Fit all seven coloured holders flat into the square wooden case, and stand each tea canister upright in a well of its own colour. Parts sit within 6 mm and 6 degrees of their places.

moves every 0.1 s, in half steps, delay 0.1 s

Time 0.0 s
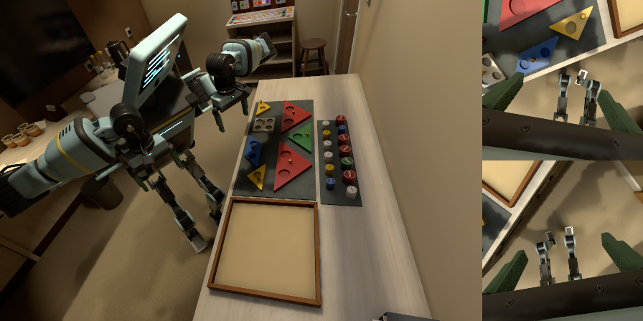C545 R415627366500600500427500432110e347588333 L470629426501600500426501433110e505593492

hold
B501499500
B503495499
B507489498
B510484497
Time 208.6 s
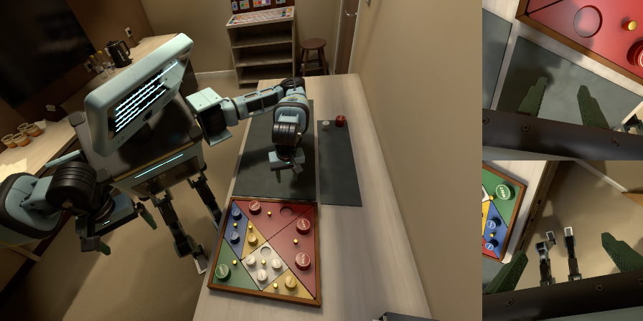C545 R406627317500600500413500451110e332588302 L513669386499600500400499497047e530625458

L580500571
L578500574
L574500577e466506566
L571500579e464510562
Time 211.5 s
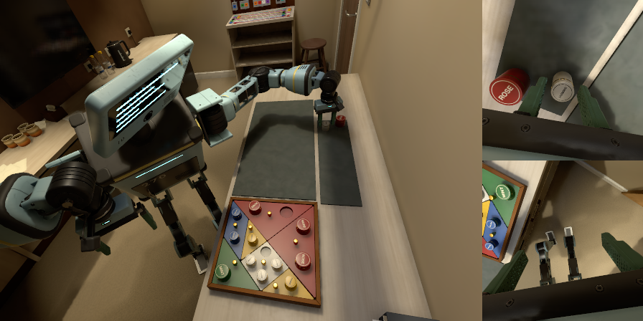C545 R406627317500600500413500451110e332588302 L569684471500600500400500496047e499630503

L500506500
L500504500500500500500
hold
hold
hold
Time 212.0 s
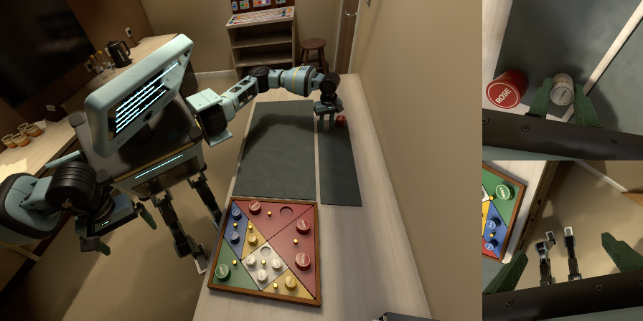C545 R406627317500600500413500451110e332588302 L569685471501600500400501496031e499630503

hold
L500474500
L497444496
L488428480e504496497
L475428459
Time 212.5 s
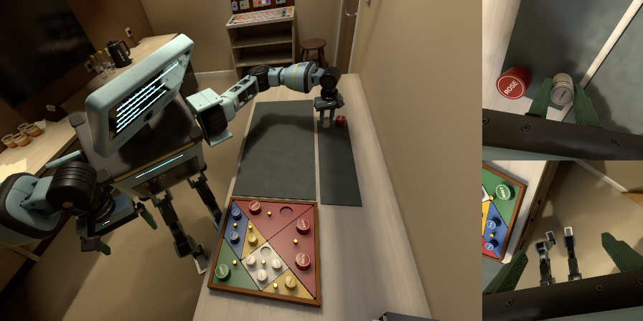C545 R406627317500600500413500451110e332588302 L568677470501600500400501496031e499628503

L463446434
L453470415e507480495
L446488407e512480491
L444498406499502502500e517488486
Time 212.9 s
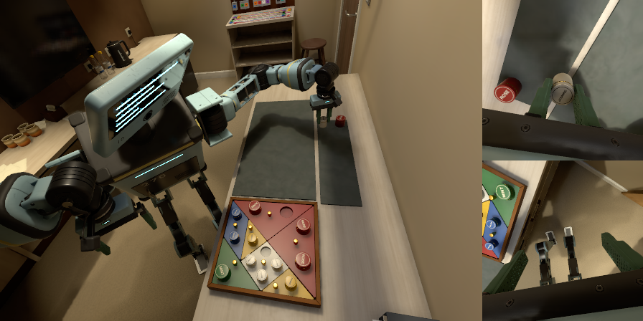C545 R406627317500600500413500451110e332588302 L560667454501600501400501496031e500626502

L446500407e526500478
L447500405499500502500e529500475
L445500404e536500467
L445500404e540498460
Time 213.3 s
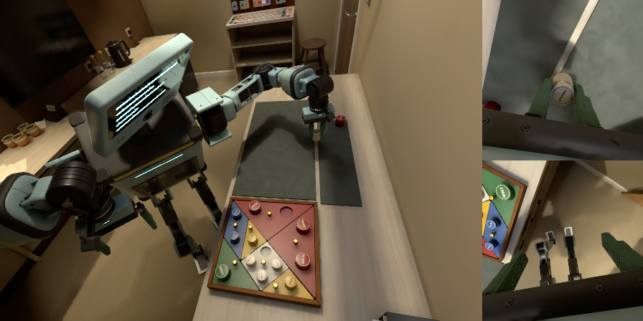C545 R406627317500600500413500451110e332588302 L548667434501600501400501497031e505625498

L446500407e543502455
L446500407
L446498407
L445500404
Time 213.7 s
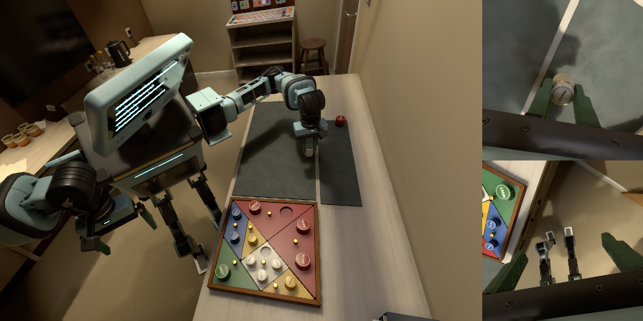C545 R406627317500600500413500451110e332587302 L536667413501600500400501497031e514625488

L445500404
L446500407
L446498407
L445498404
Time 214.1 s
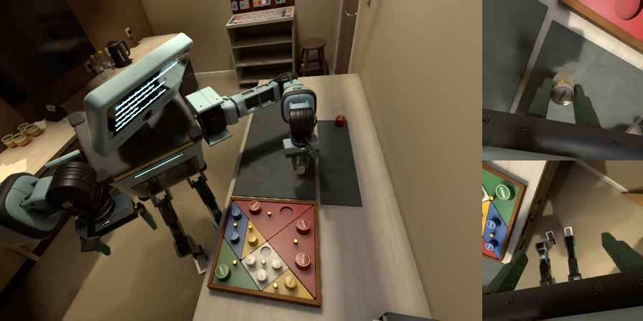C545 R406627317500600500413500451110e332588302 L524667392500600500400500497031e525625471

L444500406e530496394
L446500407500502500500
L446498407
L446500407
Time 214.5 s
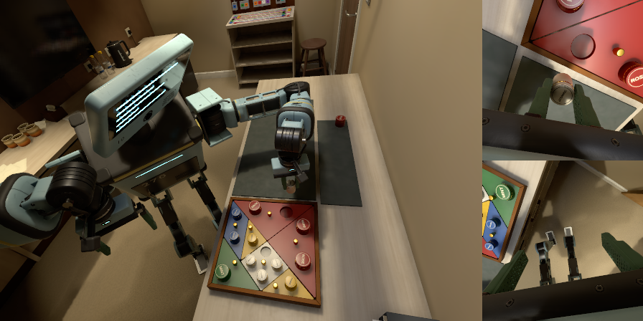C545 R406627317500600500413500451110e332588302 L511667371500600500400500498031e532625447

L446500407
L446500407e489492394
L446500407
L444500406
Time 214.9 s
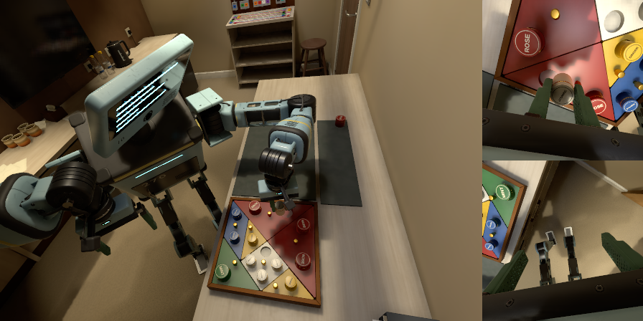C545 R406628317500600500413500451110e332588302 L500667351500600500400500498031e532624423

L445504409
L448508411
L460524431
L473540453e476512455
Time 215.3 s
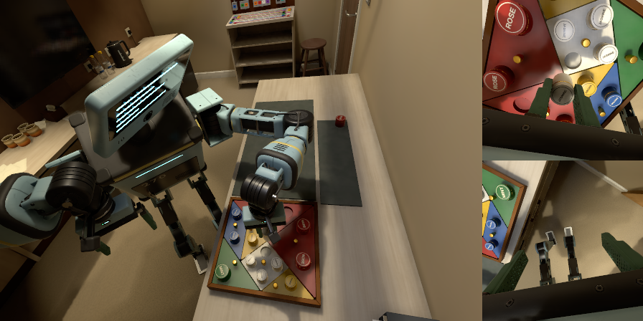C545 R406627317500600500413500451110e332588302 L487669329500600500400500498031e523625397

L487546477e487514477
L497542494
L500526500
L502508501
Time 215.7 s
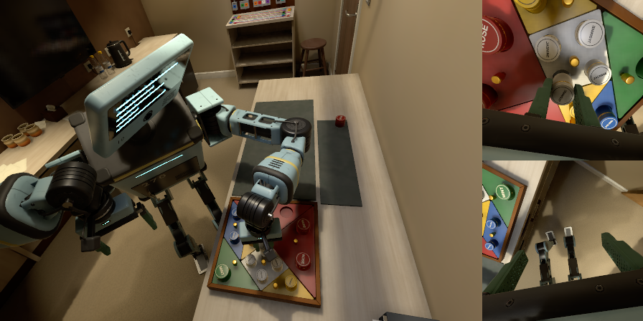C545 R406628317500600500413500451110e332588302 L485678326500600500400500498031e521627394

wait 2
L500500500
L500502500
L500504500
L500506500
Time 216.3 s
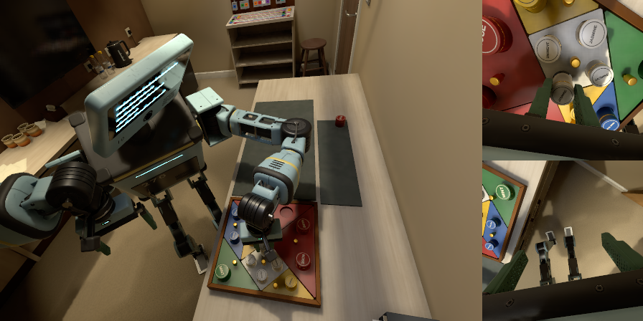C545 R406627317500600500413500451110e332588302 L485678326500600500400500498031e522628394

L500510500
L500512500
L500510500
L500510500
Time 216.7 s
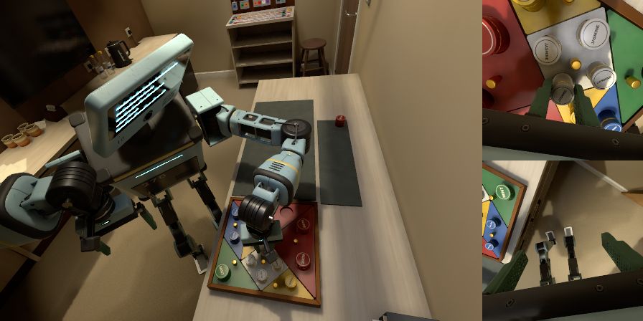C545 R406627317500600500413500451110e332588302 L485680326500600500400500498031e522629394

L500512500
L500510500
hold
hold
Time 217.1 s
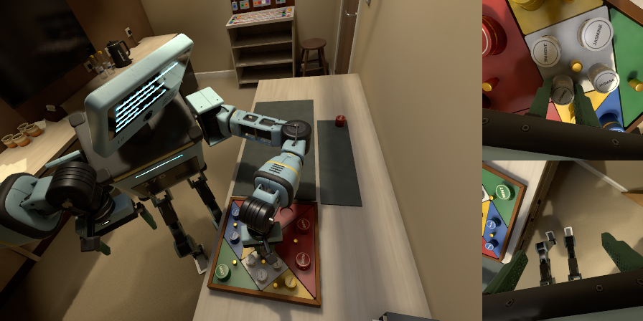C545 R406627317500600500413500451110e332588302 L485682326500600500400500498031e522630395

L500500500500500500510
hold
hold
hold
hold
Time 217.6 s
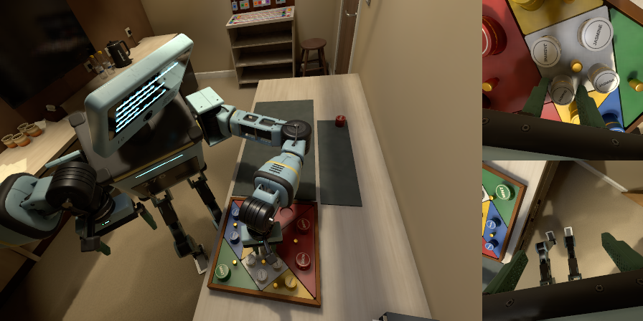C545 R406627317500600500413500451110e332588302 L485682326500600500400500498041e522630395

L500470500
L503442504500500500518
L518440526
L537452554500498500500e528474554
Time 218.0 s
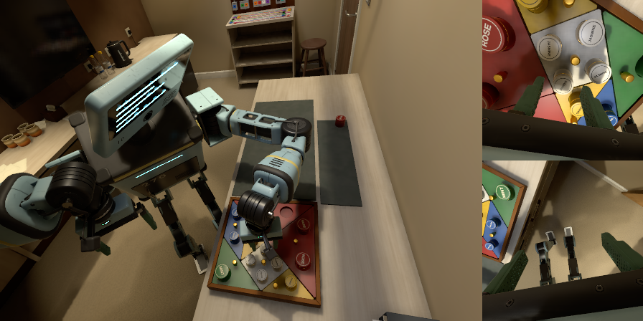C545 R406627317500600500413500451110e332588302 L486674327500600499400500498059e522628395

L551472573e534482575
L557490583502498501500
L558500586502496501500
L560502587
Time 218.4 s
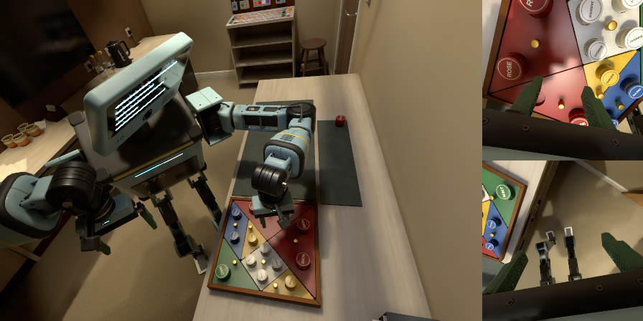C545 R406627317500600500413500451110e332587302 L497669344500600500400500496059e529624410

L561500588500498500500
L561500588500496500500
L560500587
L558500586502498501500
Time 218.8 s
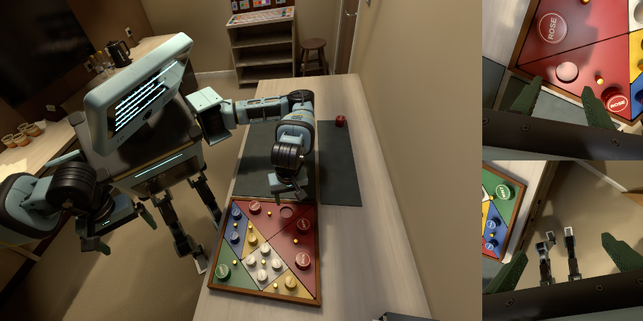C545 R406627317500600500413500451110e332587302 L510669363500600499400500493059e533626434

L560500587502496501500
L560500587
L561500588501498498500
L560500587501498498500
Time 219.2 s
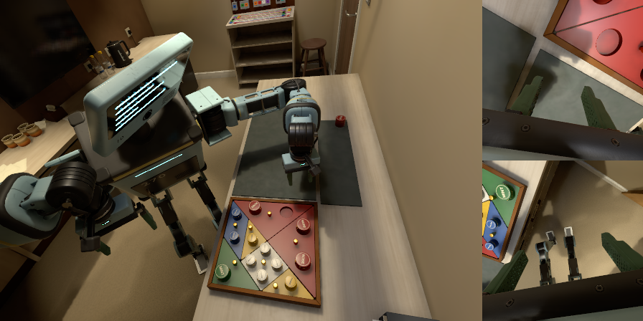C545 R406627317500600500413500451110e332587302 L523669382500600500400500491059e530626456

L561500588500496500500
L561500585500496500500e467500578
L561502585e467502569
L561500588500496500500e464502562
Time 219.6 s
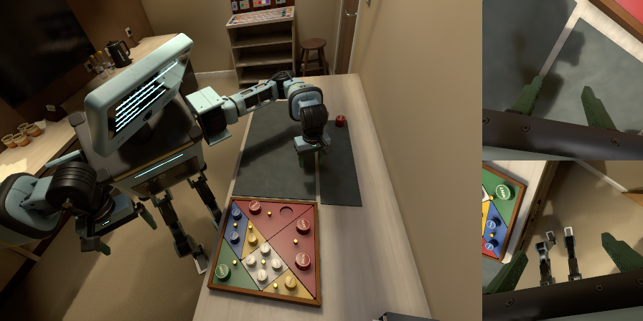C545 R406628317500600500413500451110e332588302 L537670401500600500401500489059e523625475

L560500587500496500500e465504556
L559502589
L560500587501498498500
L560500587501496498500
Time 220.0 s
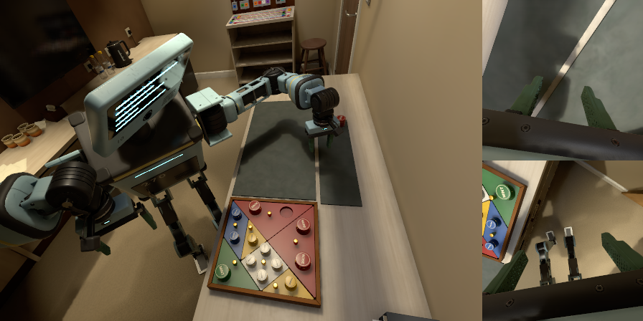C545 R406627317500600500413500451110e332588302 L550669421500600500401500487059e515626487

L560500587
L560500587500496500500
L560500587e484502516
L560502587501496498500e493506508
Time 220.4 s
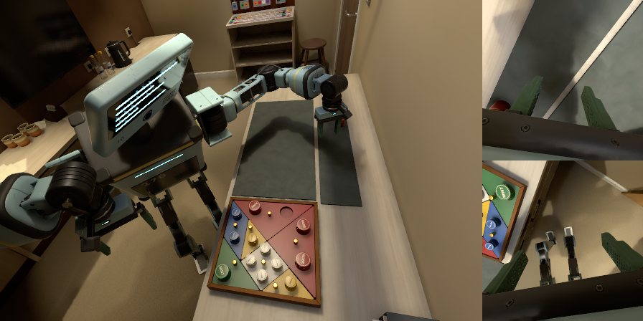C545 R406628317500600500413500451110e332588302 L563669440500600500401500484059e509625494

L560502587e494504506
L560500587501496498500e500496500
L559502584e509498491
L558504582501498498500
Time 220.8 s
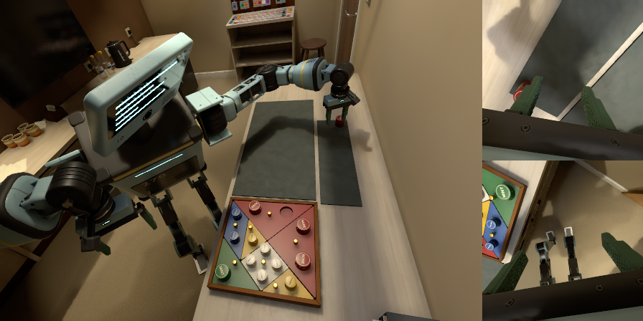C545 R406628317500600500413500451110e332587302 L576669460500600500402500482059e508625495

L549510572501496498500
L539520558
L528530536503498499500
L516532520
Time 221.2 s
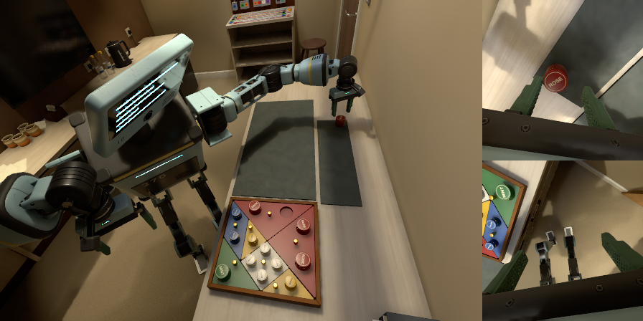C545 R406627317500600500413500451110e332588302 L586673474500600500402500480059e511625492

L508520507501498498500
hold
hold
hold
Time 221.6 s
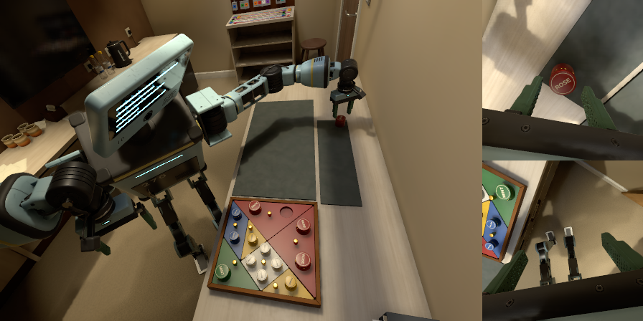C545 R406627317500600500413500451110e332588302 L588676476501600501402501479059e512625491

L500514500
L500526500
L500532500
L500534500
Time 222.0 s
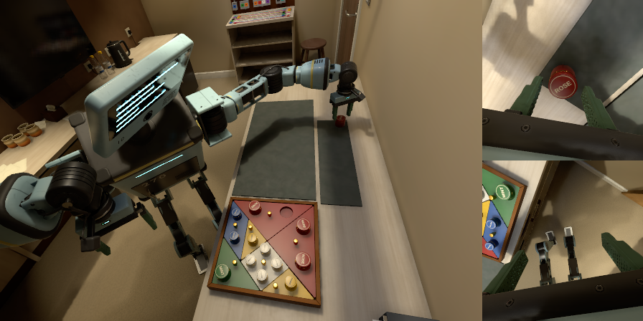C545 R406627317500600500413500451110e332588302 L588680476500600501402501479059e512626491

L500526500
L500514500500500500475
L500506500
L500504500
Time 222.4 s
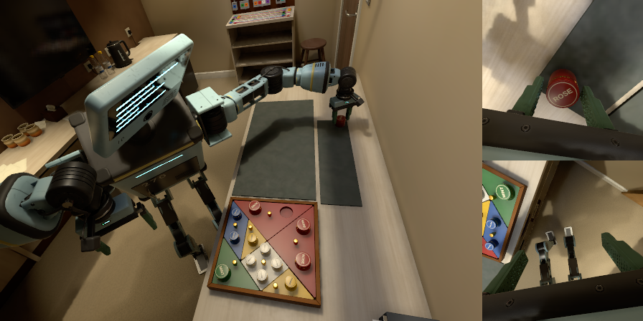C545 R406627317500600500413500451110e332588302 L588685476500600501402500479048e512626491

hold
hold
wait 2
L500474500
L497444496
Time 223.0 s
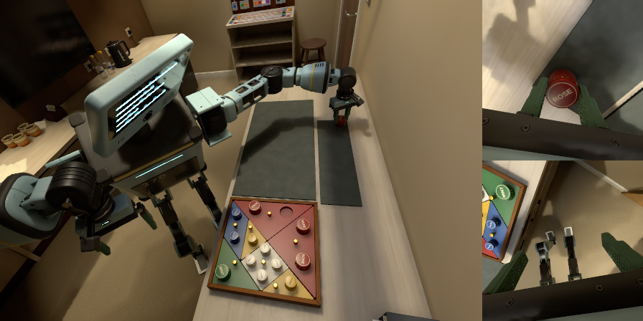C545 R406627317500600500413500451110e332588302 L587685476500600501402500479042e512626491

L485428481e497498505
L471428461
L456446438
L446472423499502502500
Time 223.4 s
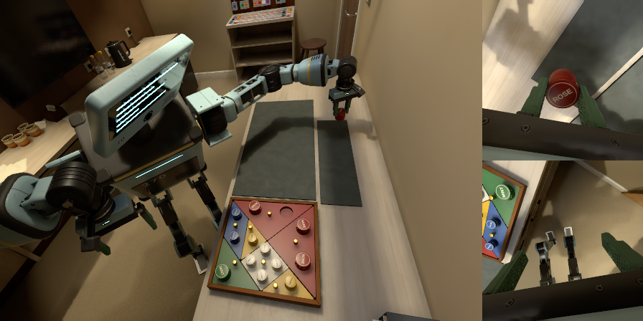C545 R406627317500600500413500451110e332588302 L583669470501600501402501479042e510625493

L440488413
L437496411e494506506
L437500411e499510502
L437500411
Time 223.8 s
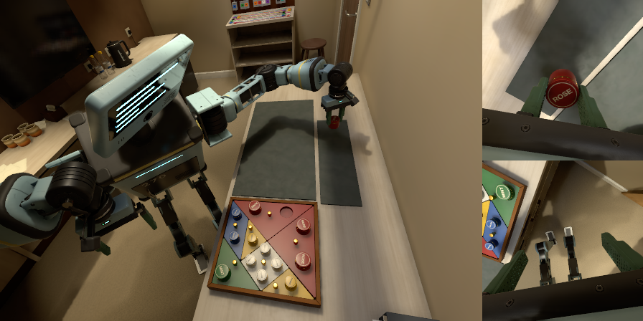C545 R406627317500600500413500451110e332588302 L570667451501600501402501480042e508625495

L438500409
L437502411
L439502412
L438500409
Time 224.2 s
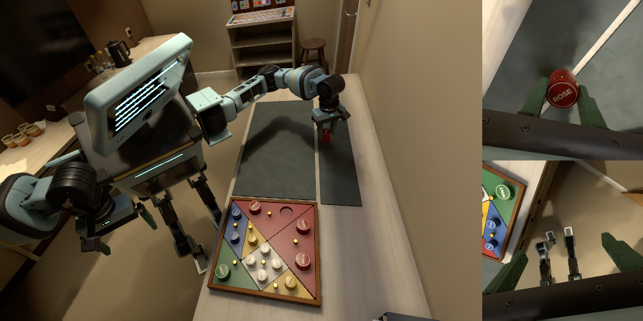C545 R406628317500600500413500451110e332588302 L556667432501600501402501480042e510625493

L438500409e532506463
L439500412
L439498412
L437500411
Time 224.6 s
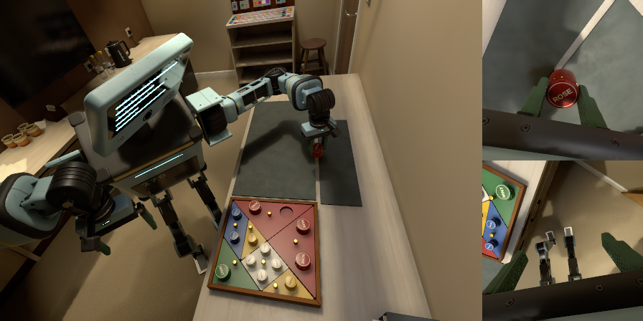C545 R406627317500600500413500451110e332588302 L543667412501600500402501480042e517625485

L439500412
L439500412
L438500414
L437500411
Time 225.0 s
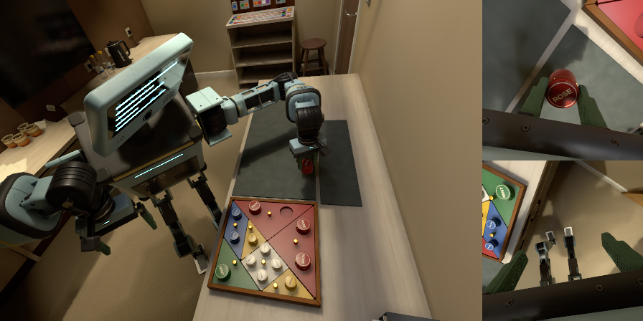C545 R406627317500600500413500451110e332588302 L529667393501600500402501480042e525625471

L439498412
L439500412e523496403
L438504414500502500500
L442508418
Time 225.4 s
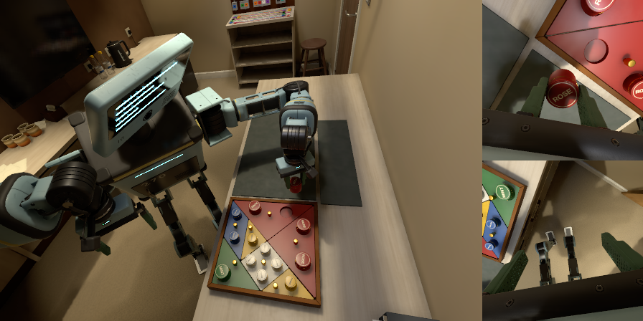C545 R406628317500600500413500451110e332588302 L515667373501600500402501480042e531625450

L456524435
L467538455
L485544478
L497542494
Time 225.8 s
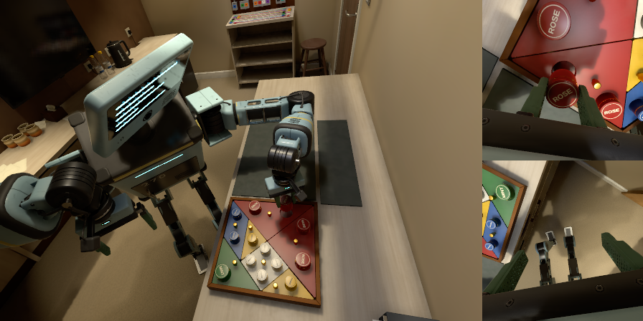C545 R406627317500600500413500451110e332588302 L506673361501600500402501481042e533627433

L502526501
hold
L499500502
hold
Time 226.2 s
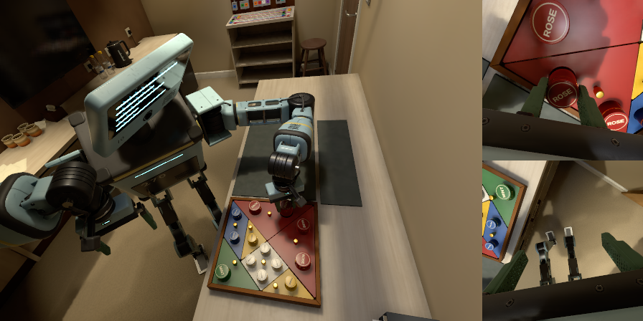C545 R406627317500600500413500451110e332588302 L506678360501600500402500481042e533629433

L500500500
hold
L501502498
L501506498
L500510500
L500512500
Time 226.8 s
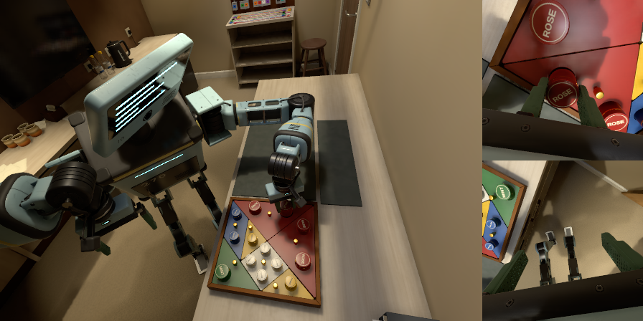C545 R406627317500600500413500451110e332588302 L506679360500600500402500481042e533629433

L502512501
L502512501
L500510500
L500508500
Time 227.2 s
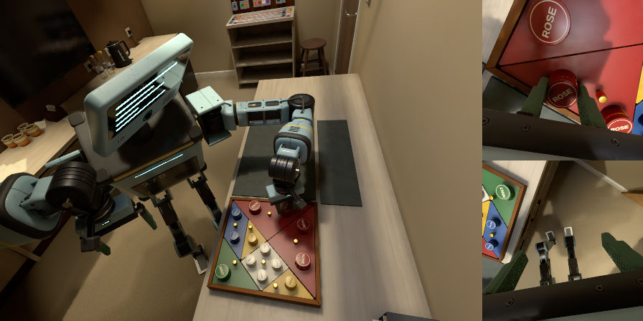C545 R406627317500600500413500451110e332588302 L506682360500600500402500481042e533630433

hold
L500502500
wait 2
L500502500500500500511
L500500500
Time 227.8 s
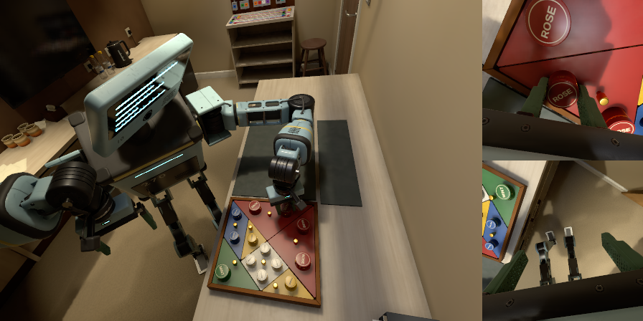C545 R406627317500600500413500451110e332588302 L506682360501600500402501481042e532631433

hold
hold
hold
L500470500
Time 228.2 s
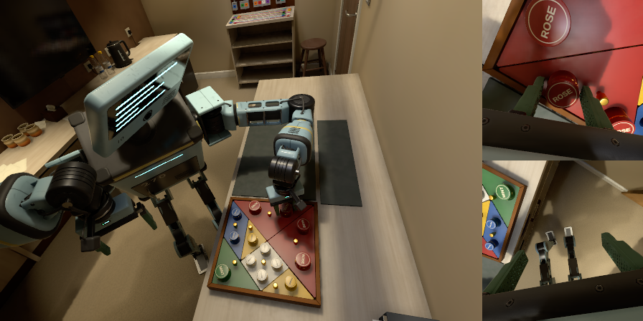C545 R406627317500600500413500451110e332588302 L506682360501600500402500481053e532631433

L500440500e501474498
L501420503e501466498
L504414509502500501527e500468500
L511412522
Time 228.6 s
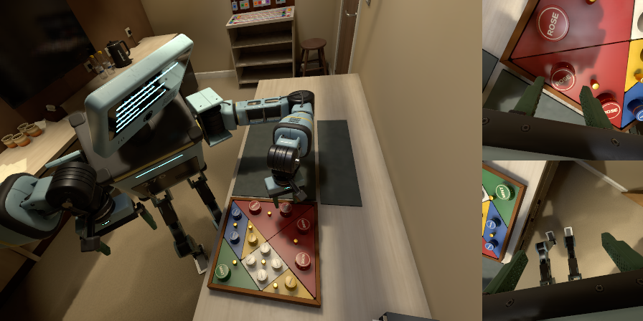C545 R406628317500600500413500451110e332588302 L507669361501600500402501481053e533626433

L519418536499500502500
L531436556
L541456572
L544478578
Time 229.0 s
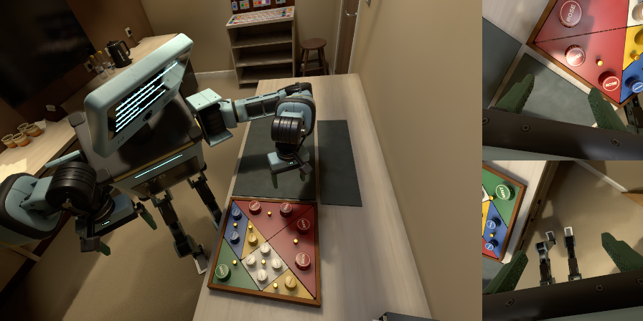C545 R406628317500600500413500451110e332588302 L512653371500600499402500480080e532621440

L545494577
L540500569
L532500558
L527500547
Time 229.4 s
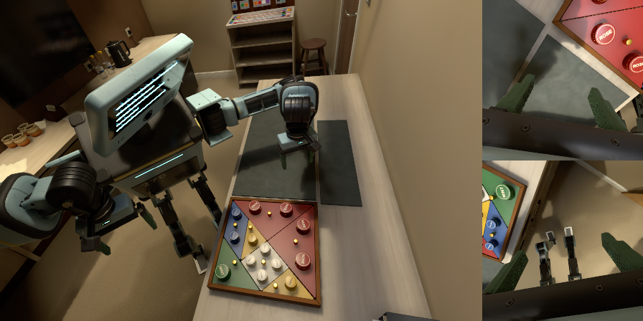C545 R406627317500600500413500451110e332588302 L521651387500600500402500480080e530622457

L521500537
L512500520
hold
hold
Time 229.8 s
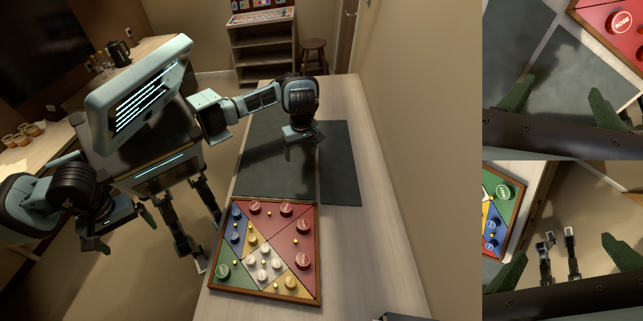C545 R406627317500600500413500451110e332588302 L525651393500600500402500480080e527623465

hold
hold
hold
hold
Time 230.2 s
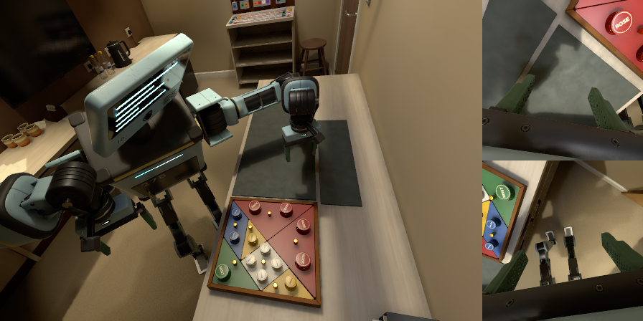C545 R406627317500600500413500451110e332588302 L525651393500600500402500480080e527623465

hold
hold
hold
hold
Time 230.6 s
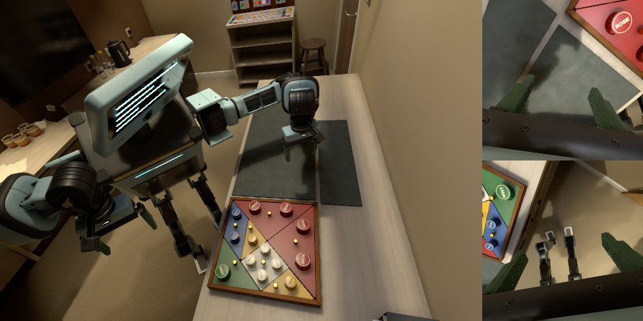C545 R406627317500600500413500451110e332588302 L525651393500600500402500480080e527623465

done
